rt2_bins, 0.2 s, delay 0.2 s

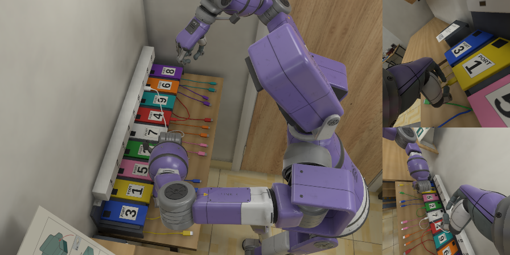R 398 -225 1263, -1 0 -100, 70 71 -1, 4, tips 18 33 107, 18 61 108, 6 44 74, -10 40 66. L 448 88 910, 1 -3 -100, 1 -100 3, 5, tips 17 -33 106, 18 -62 108, 7 -43 74, -10 -40 66. Base. Camera 256 595 2078, 10 -57 -82, -98 -17 0

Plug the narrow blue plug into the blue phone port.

0 128 128 128 128 128 128 244 128 128 128 128 128 128 128 128 128 128 128 128 127 128 133 128 128 126 242 128 128 128 128 128 128 128 128 128 128 128 128 128 128 128
